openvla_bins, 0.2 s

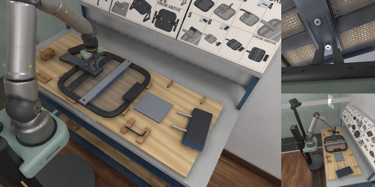R -254 -146 1190, -5 67 74, 76 -46 46, 18. Base. Camera 1628, 5 -67 -74

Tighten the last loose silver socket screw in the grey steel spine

128 128 128 133 69 61 43 128 128 128
